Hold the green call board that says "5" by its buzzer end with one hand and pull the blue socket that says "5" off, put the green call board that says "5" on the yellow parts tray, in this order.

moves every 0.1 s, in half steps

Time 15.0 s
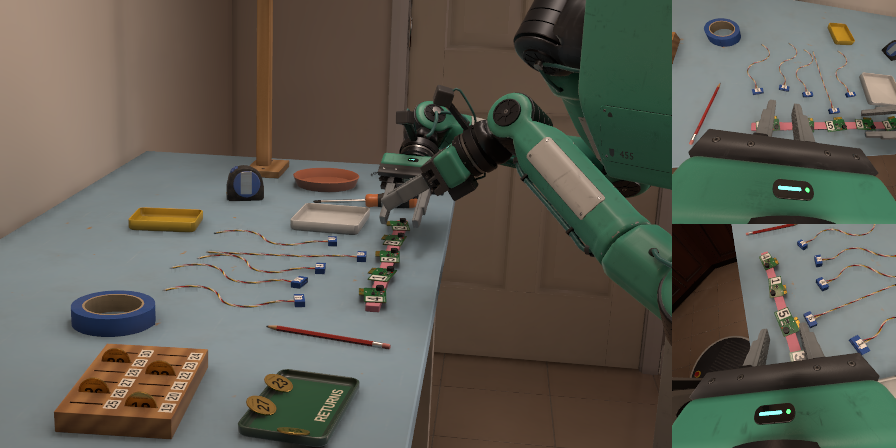C515 R529613664476560424405500530044e634597713 L521591612422558526531500595025e607597524

hold
hold
R498514488506490500480
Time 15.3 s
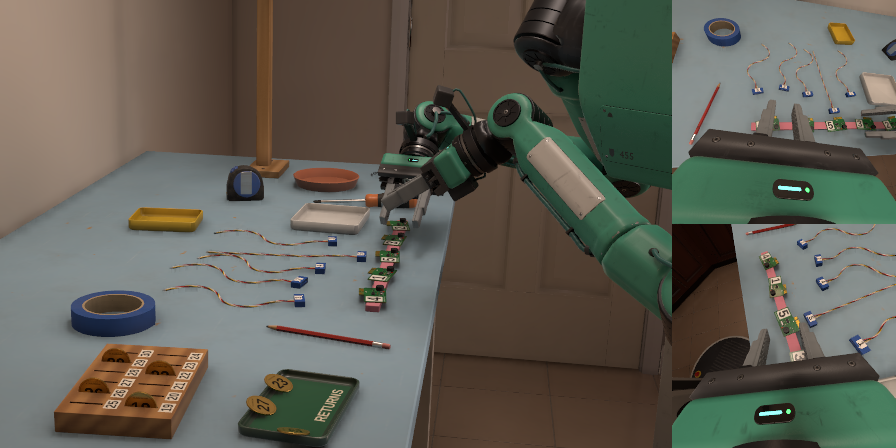C515 R529613664476560424405500530044e633597713 L521591612422558526531500595025e607597524

R494530477510480499500
R493536473509478497500
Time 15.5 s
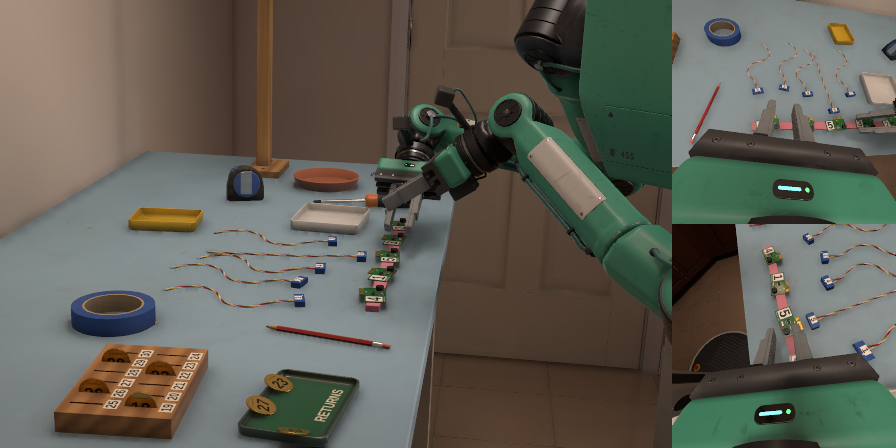C515 R528617661482563424403500523024e629598715 L521591612422558526531500595025e607597524

R496532476508484497500
R500522481504490501500
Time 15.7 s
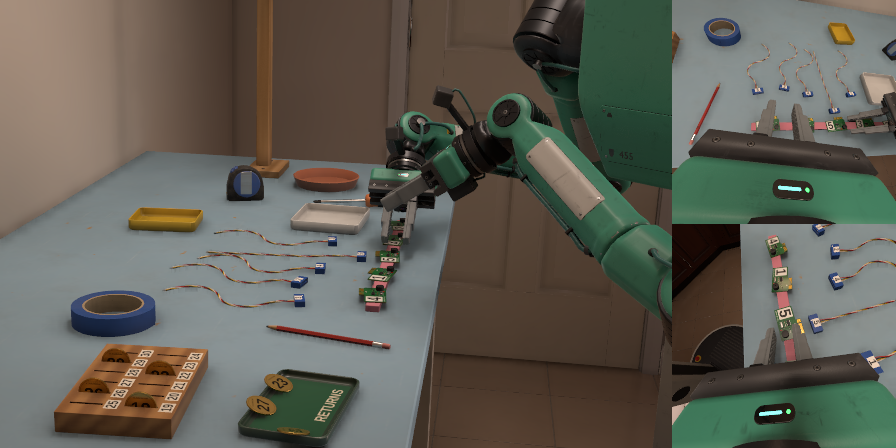C515 R527620658487565425401500517024e624599717 L521591612422558526531500595025e607597524

R501514489
R503506495
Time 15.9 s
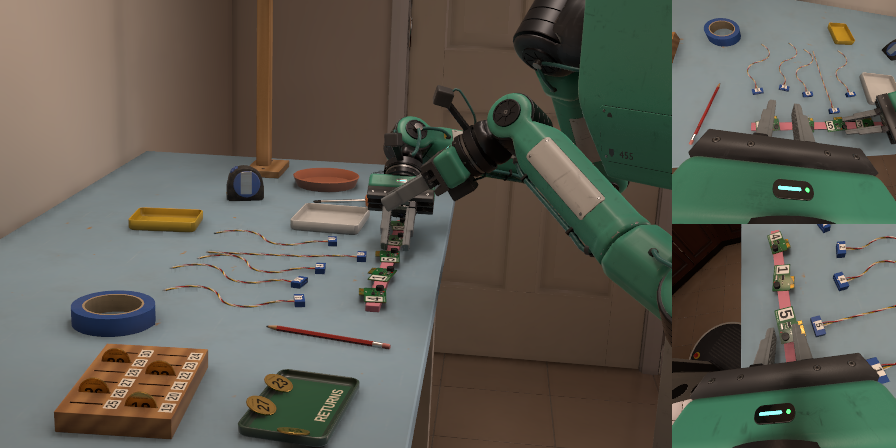C515 R527622657489566425401500515024e624599717 L521591612422558526531500595025e607597524

R501502497
hold
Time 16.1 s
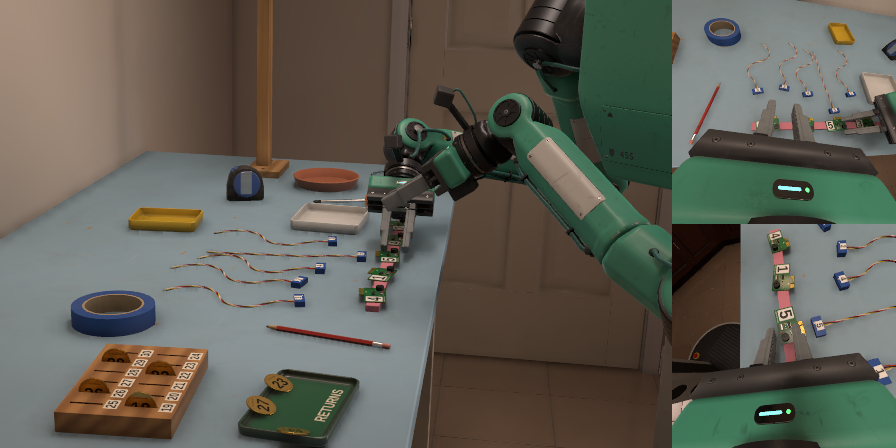C515 R527623657488566425401500515024e624600716 L521591612422558526531500595025e607597524

R502500499
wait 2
R502500499500500500476
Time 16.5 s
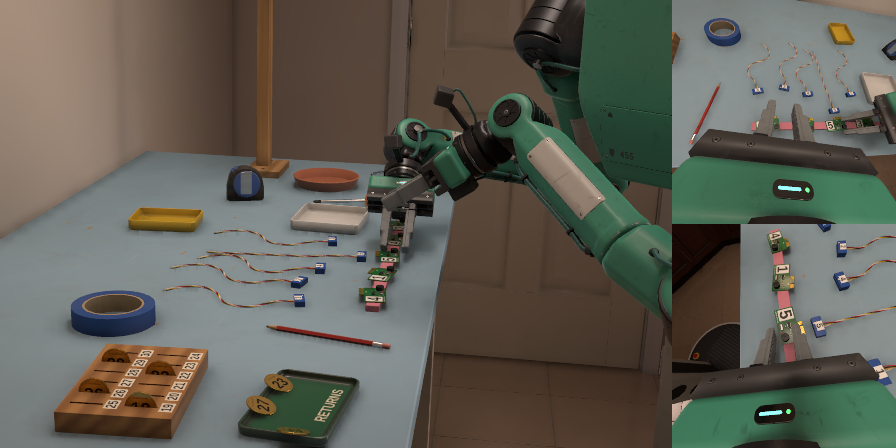C515 R527623657488565425401500515024e624600716 L521591612422558526531500595025e607597524

hold
hold
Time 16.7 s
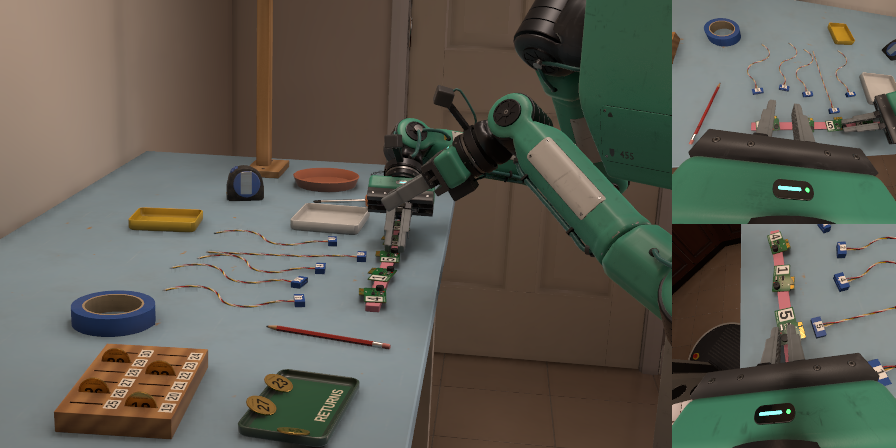C515 R527622657488565425401500515010e623600716 L521591612422558526531500595025e607597524

hold
hold
hold
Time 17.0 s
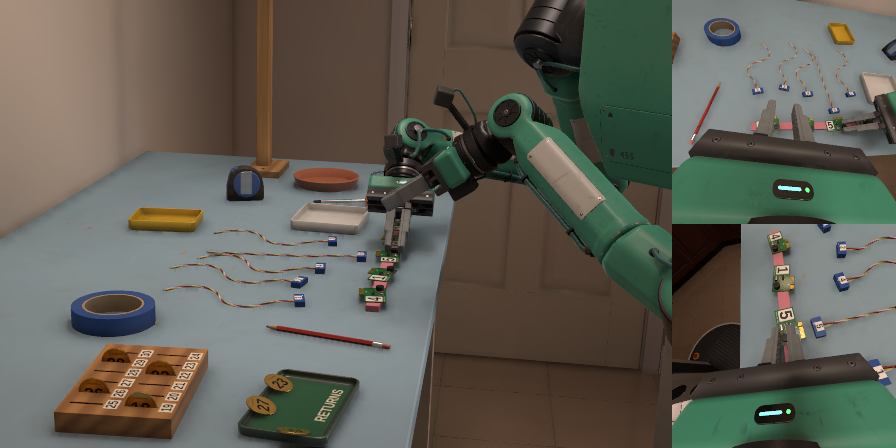C515 R527622657488565425401500515010e623600716 L521591612422558526531500595025e607597524

R501480502
R495456504
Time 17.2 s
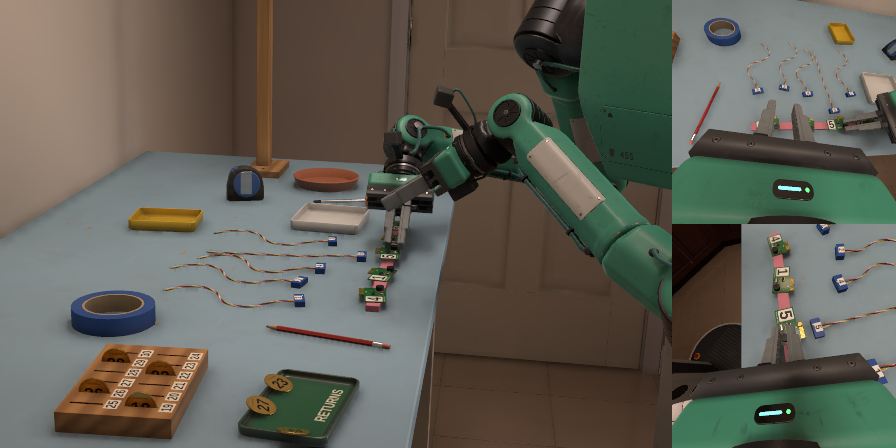C515 R527620657488566425401500515010e623599717 L521591612422558526531500595025e607597524

R484432508
R473422513
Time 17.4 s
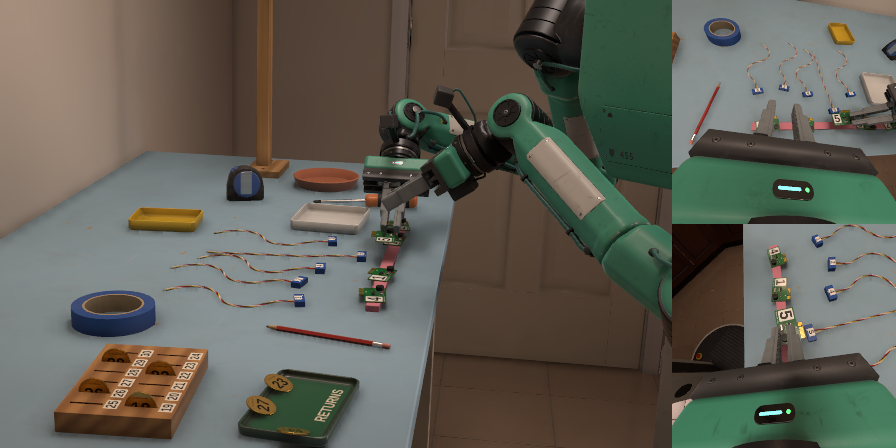C515 R524612658488566426401500515010e620598720 L521591612422558526531500595025e607597524

R452426520
R431438528500502500500
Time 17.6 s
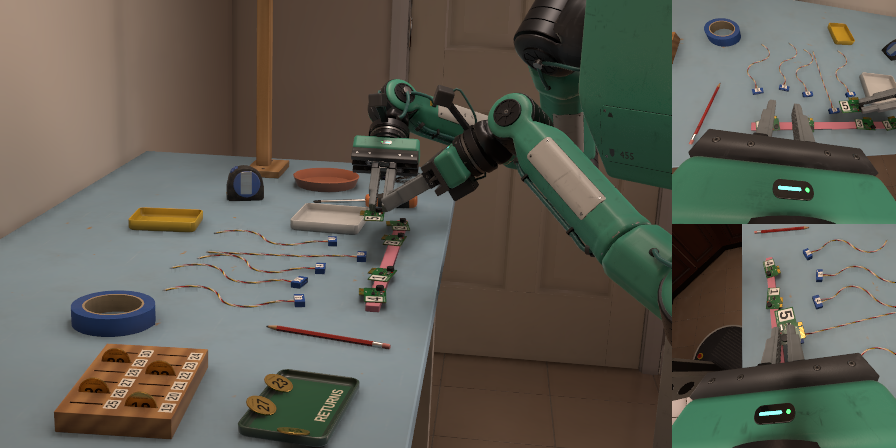C515 R518605661488566426401500515010e612597725 L521591612422558526531500595025e607597524

R419460534500512500500
R411476536500522500500
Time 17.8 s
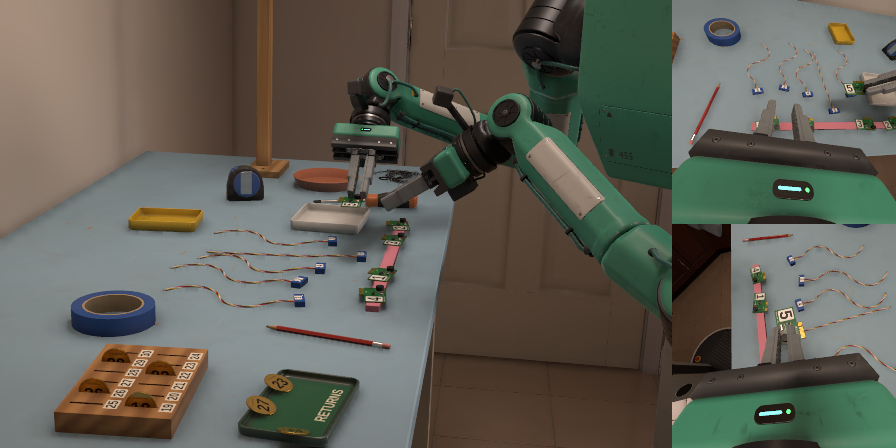C515 R508601665485566426402501521010e603596728 L521591612422558526531500595025e607597524

R407488538500530500500
R405494538501536502500
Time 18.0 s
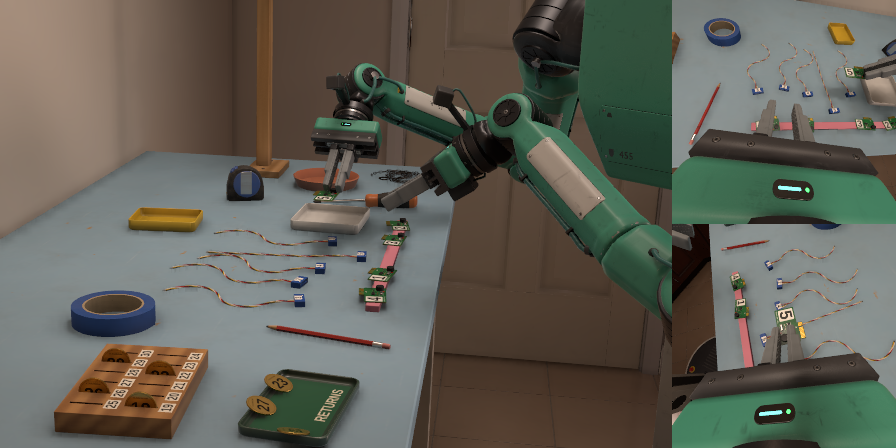C515 R498600669477566429405501532010e597596729 L521591612422558526531500595025e607597524

R406498540501538502500
R408498540501538502500
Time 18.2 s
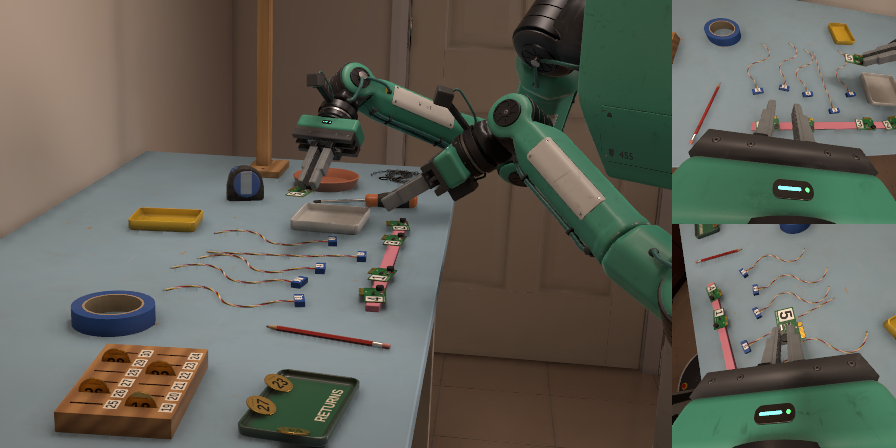C515 R488600673467566433410501544010e592597729 L521591612422558526531500595025e607597524

R408498540503536501500
R407500542503536501500e447506495
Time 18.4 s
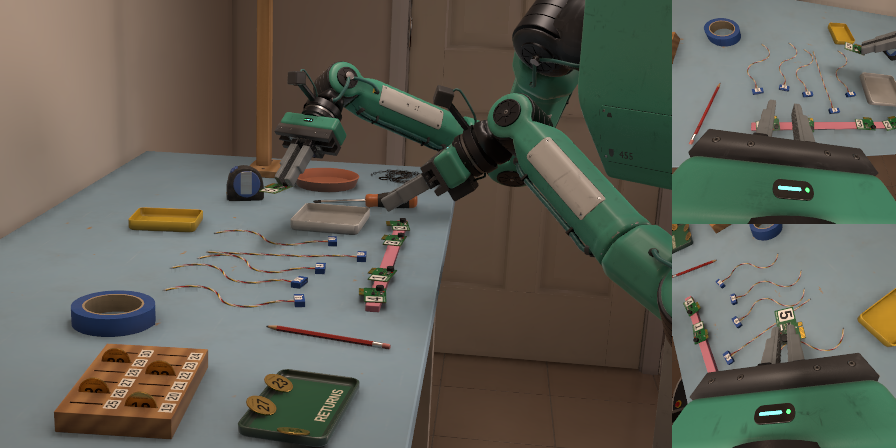C515 R480600677460566436415500553010e587597729 L521591612422558526531500595025e607597524

R407500542503538501500
R407498542500538500500
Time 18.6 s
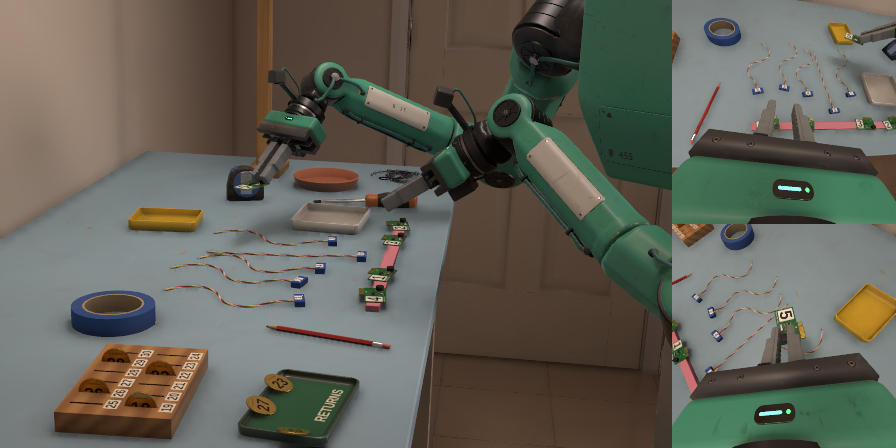C515 R467600682450567444425500567010e581597729 L521591612422558526531500595025e607597524

R409500542501538502500
R409504542503538501500
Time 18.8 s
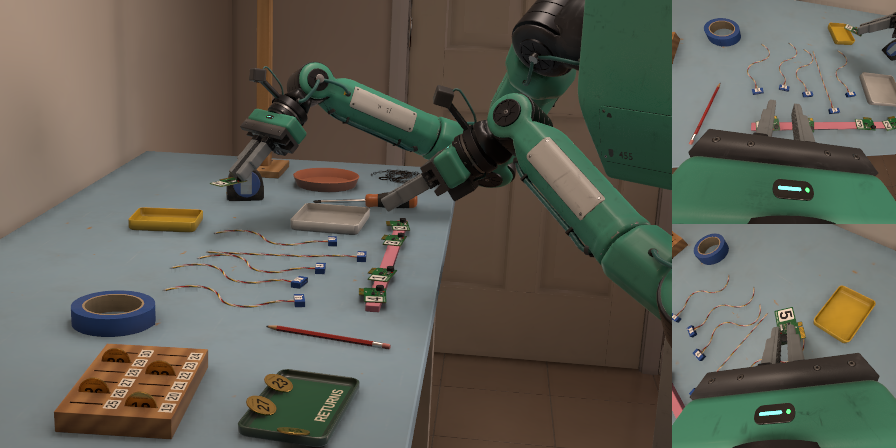C515 R457601687443567452435500576010e576597728 L521591612422558526531500595025e607597524

R411512543503536501500
R413520542501536502500
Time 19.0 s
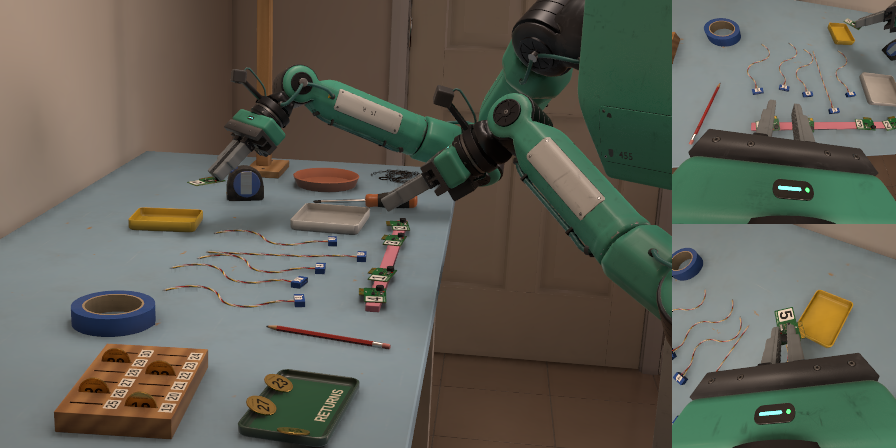C515 R447602692437567460446500584010e570596728 L521591612422558526531500595025e607597524

R421536540501538502500
R429550535502536499500
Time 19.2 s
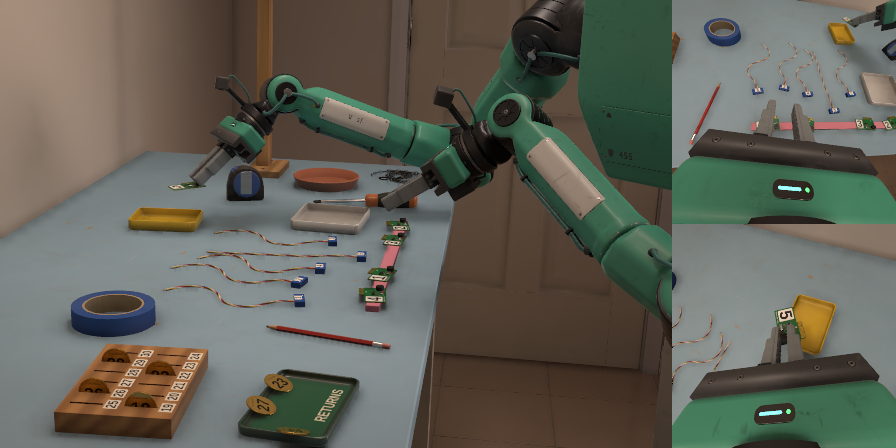C515 R439607696433567469458500591010e565597726 L521591612422558526531500595025e607597524

R448556526502530499500
R464552519503522501500
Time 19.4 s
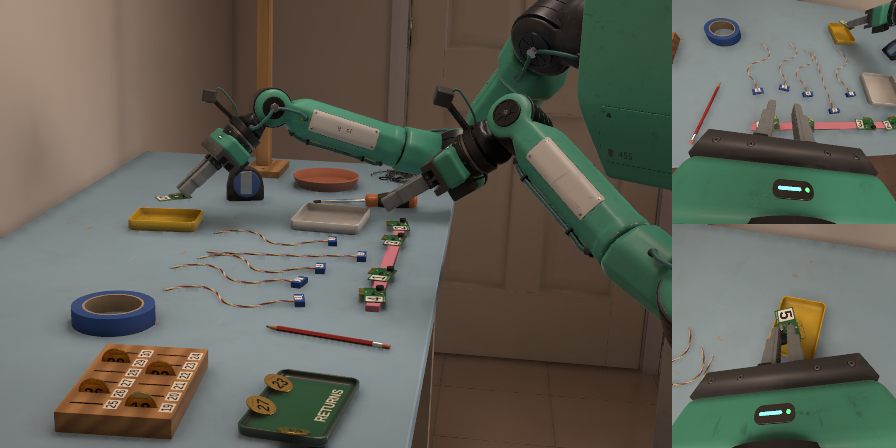C515 R433613699430567476467499594010e561599723 L521591612422558526531500595025e607597524

R484534510
R497514503500504500500
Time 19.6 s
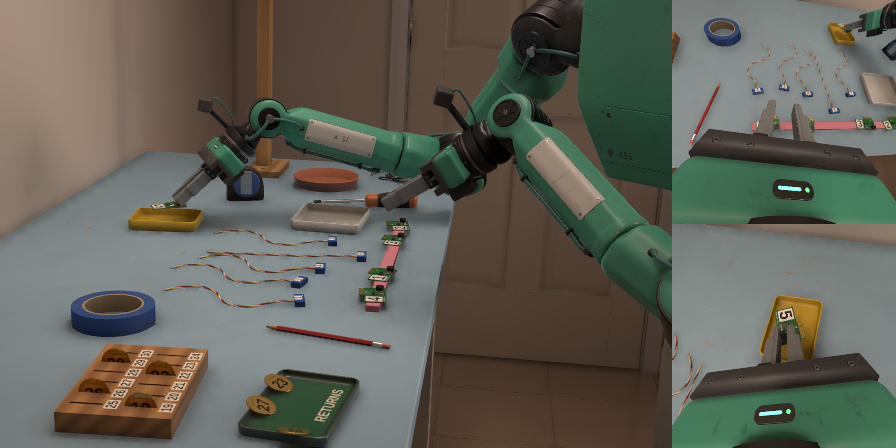C515 R431616700429567478470499595010e561600722 L521591612422558526531500595025e607597524

R503502501
hold
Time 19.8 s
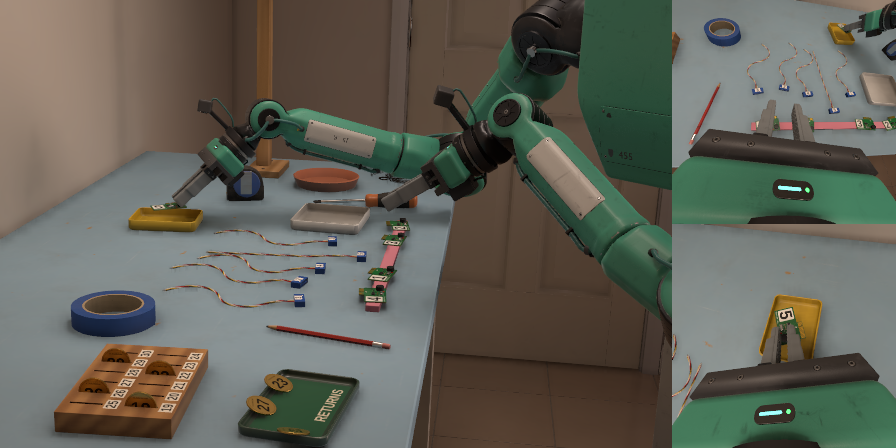C515 R431616700429567479470499595010e561600722 L521591612422558526531500595025e607597524

hold
hold
R494508502499500503500
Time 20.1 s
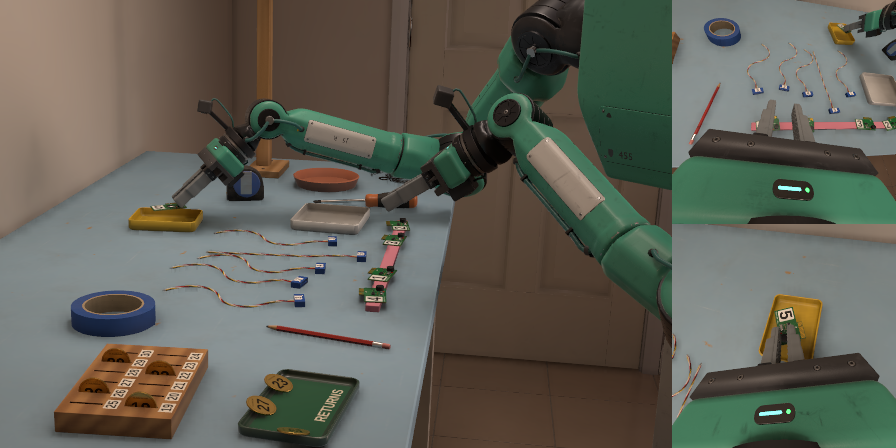C515 R431616700429567479470499595010e561600722 L521591612422558526531500595025e607597524

R486520503499500504500
R488528502499500504500
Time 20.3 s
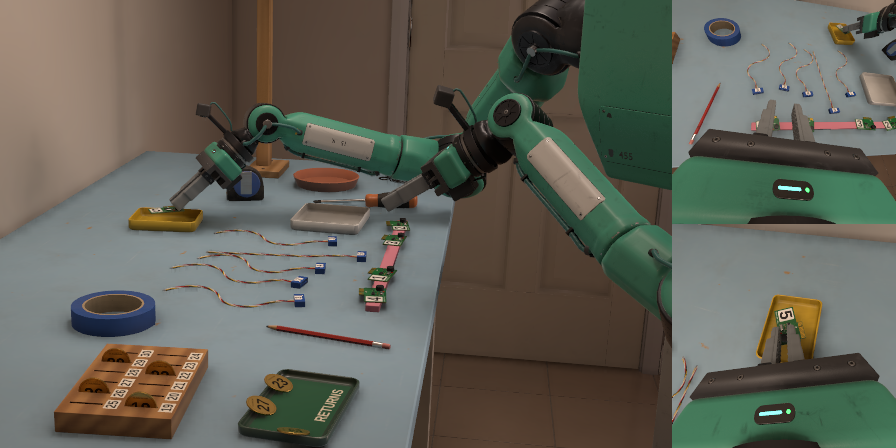C515 R430619700428566478470499595010e560601721 L521591612422558526531500595025e607597524

R496526499
R502518499
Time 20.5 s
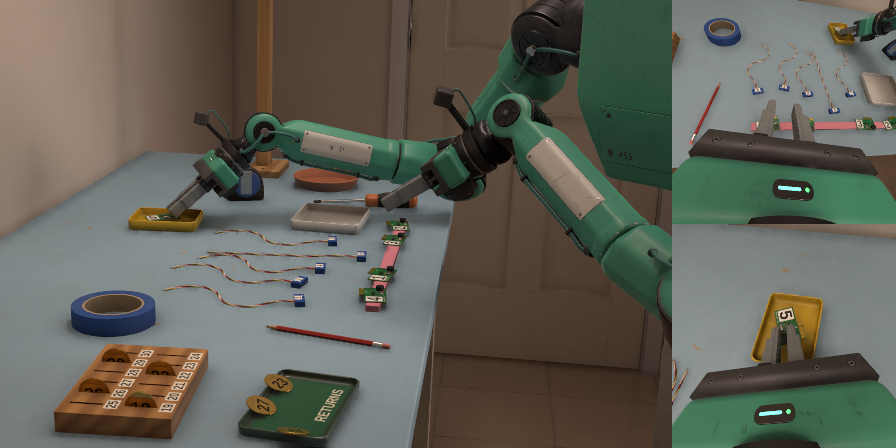C515 R429622700428565478470499595010e560602720 L521591612422558526531500595025e607597524

R502510499
R502504499
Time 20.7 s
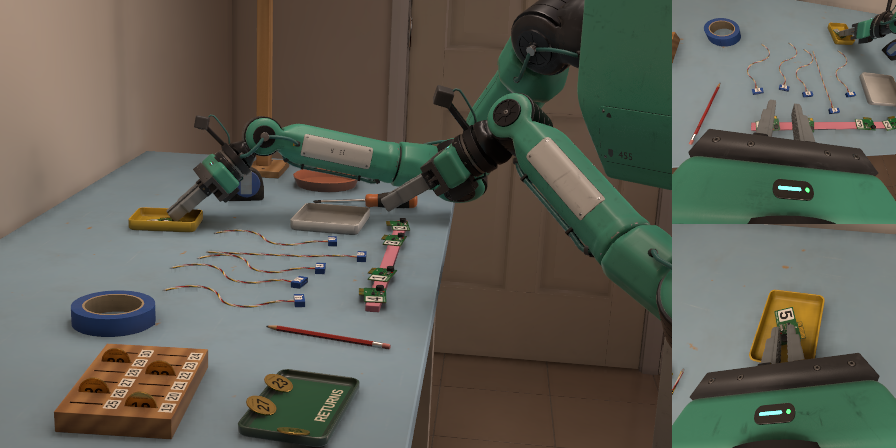C515 R429623700428565478470499595010e560602719 L521591612422558526531500595025e607597524

R503500501
hold
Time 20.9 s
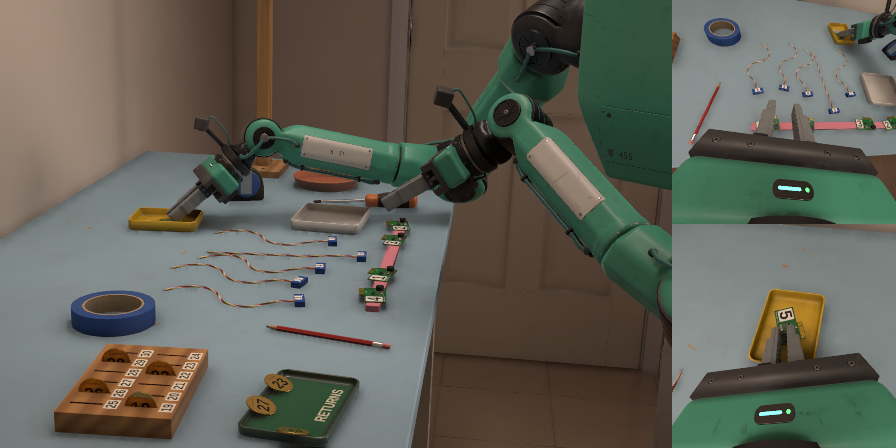C515 R429624700428565478470499595010e560602719 L521591612422558526531500595025e607597524

hold
R502498499500500500516
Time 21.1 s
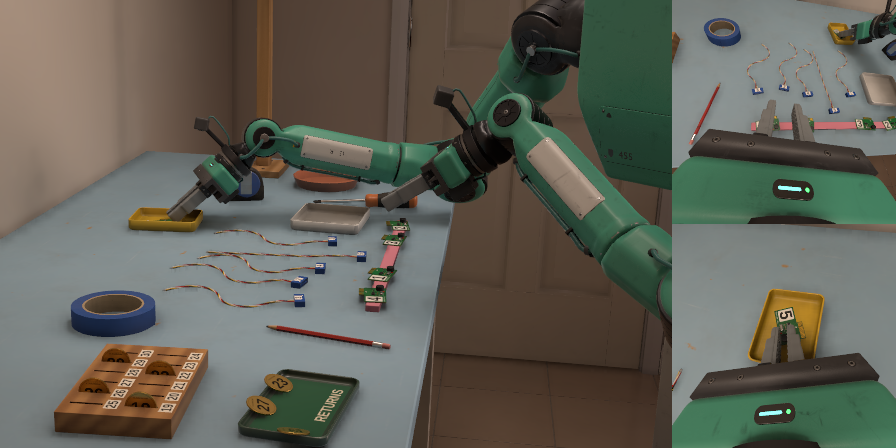C515 R429624700428565478470499595010e560602719 L521591612422558526531500595025e607597524

R502496499
hold
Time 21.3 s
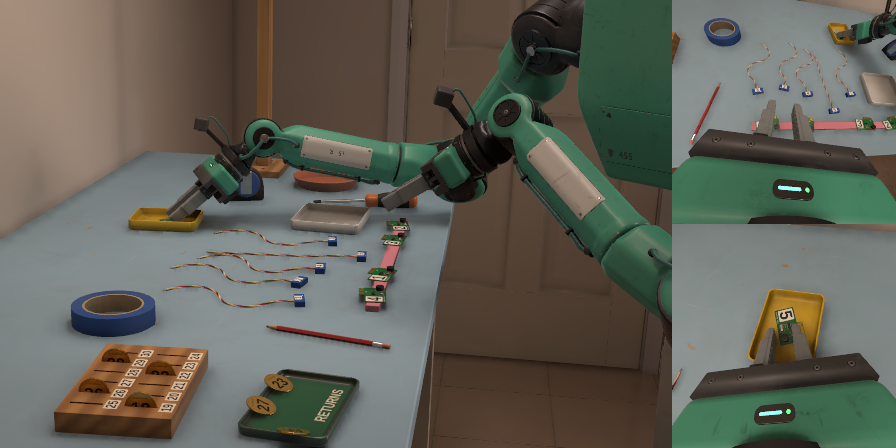C515 R429624700428566478470499595026e560602719 L521591612422558526531500595025e607597524

hold
R504494501
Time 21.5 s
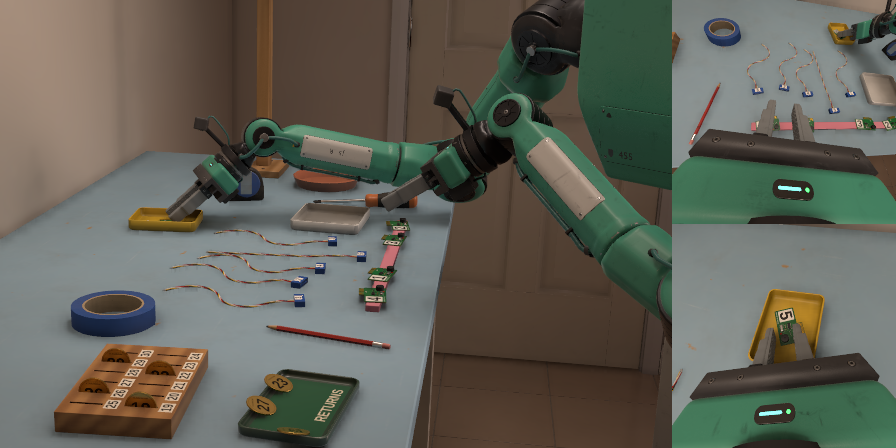C515 R429624700428566478470499595026e560602719 L521591612422558526531500595025e607597524

R509480501
R514464504
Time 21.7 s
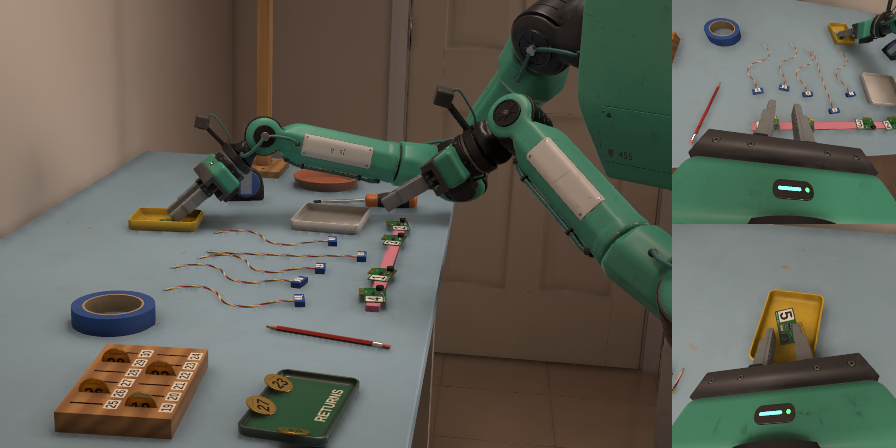C515 R429623700428566478470499595026e561602720 L521591612422558526531500595025e607597524

R523444507
R530430509e511490515
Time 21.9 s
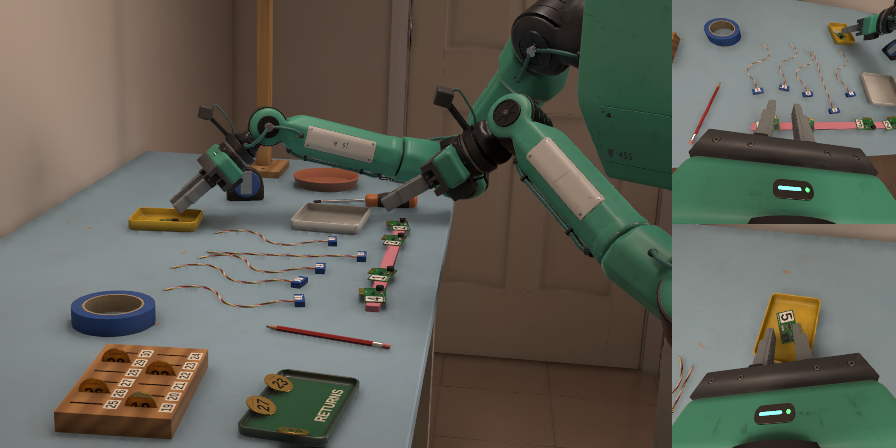C515 R431617701428565478470499595026e562601721 L521591612422558526531500595025e607597524

R537420511e514490516
R542420511
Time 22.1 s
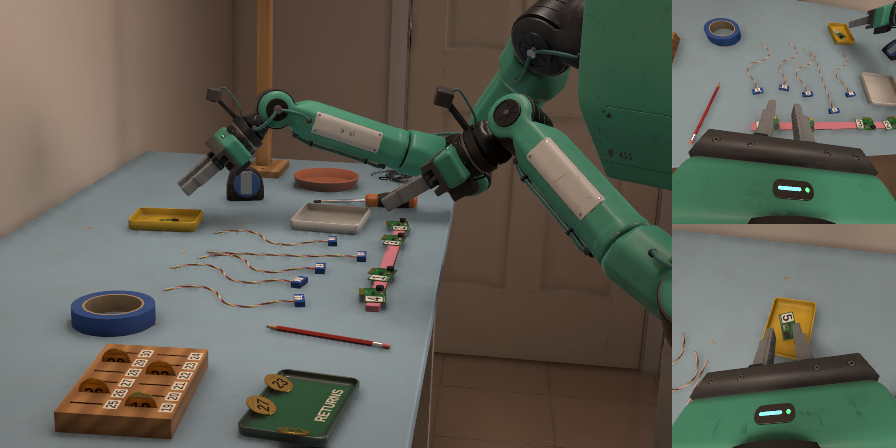C515 R435609702428565478470499595026e564600723 L521591612422558526531500595025e607597524

R540426512
R533438510
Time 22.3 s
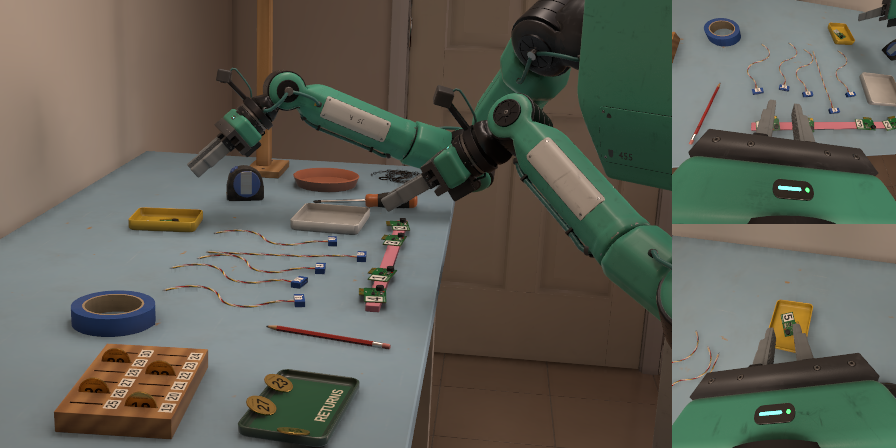C515 R439601703428565478470499595026e566598725 L521591612422558526531500595025e607597524

R521462506
R509486501
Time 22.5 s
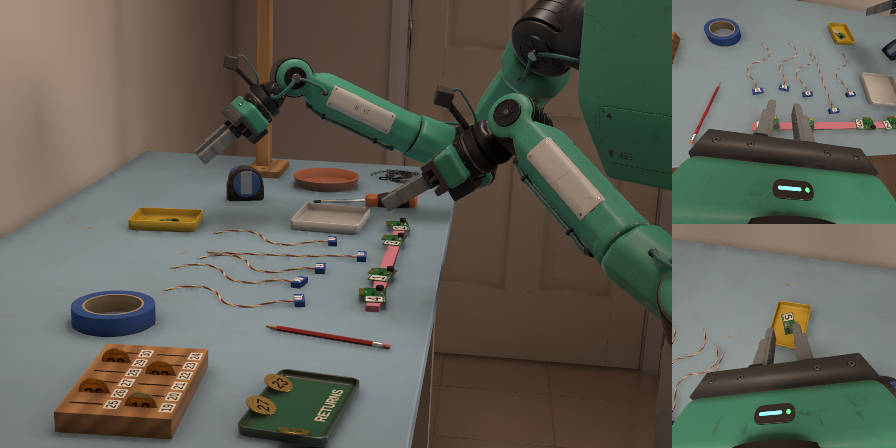C515 R442596704428565478470499595026e566597726 L521591612422558526531500595025e607597524

hold
hold
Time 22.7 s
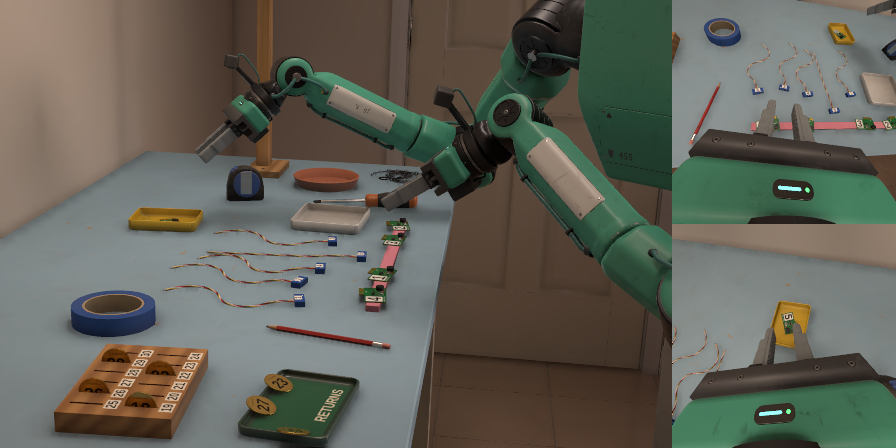C515 R442596704428565478470499595026e566597726 L521591612422558526531500595025e607597524

hold
R503496501
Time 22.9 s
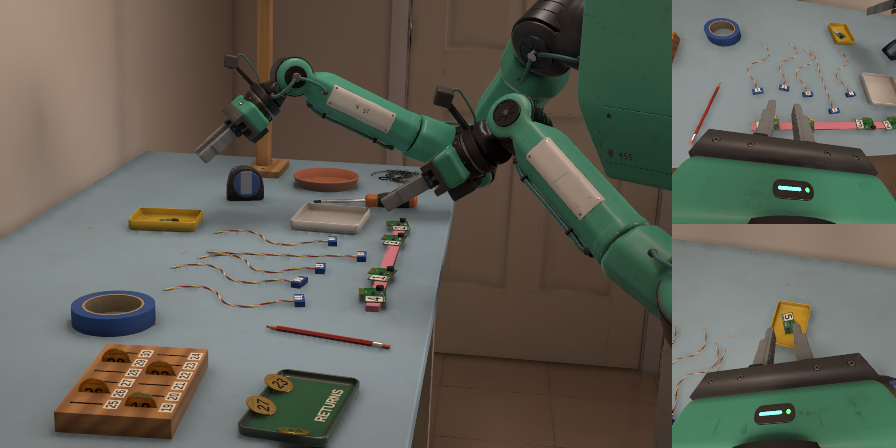C515 R442596704428565478470499595026e566597726 L521591612422558526531500595025e607597524

hold
hold
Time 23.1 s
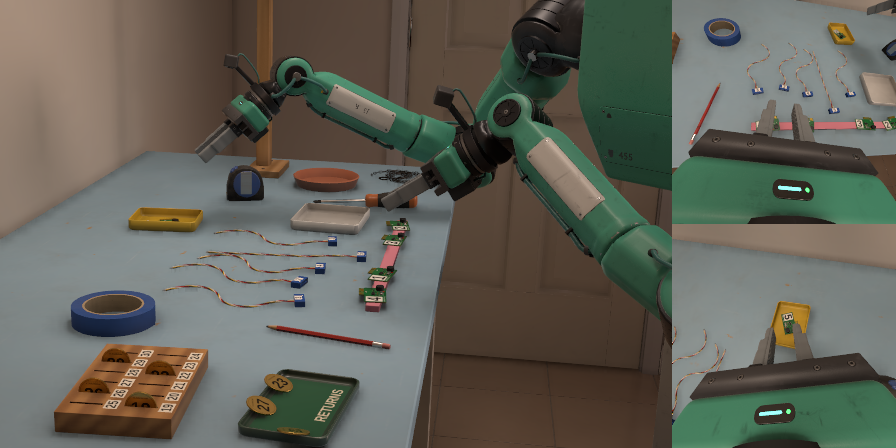C515 R442596704428565478470499595026e566597727 L521591612422558526531500595025e607597524

hold
hold
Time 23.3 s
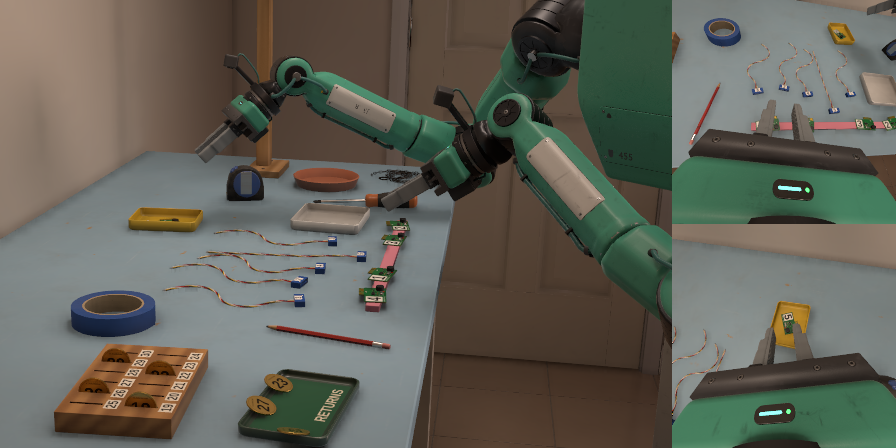C515 R442596704428565478470499595026e566597727 L521591612422558526531500595025e607597524

hold
hold
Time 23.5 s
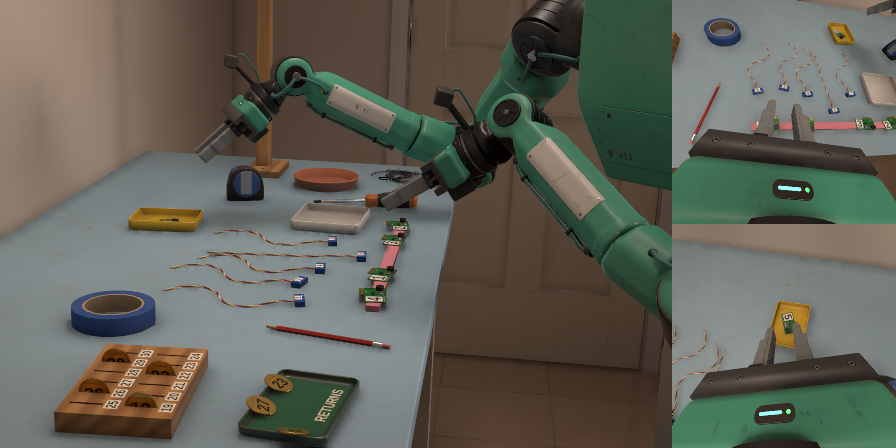C515 R442596704428565478470499595026e566597727 L521591612422558526531500595025e607597524

done
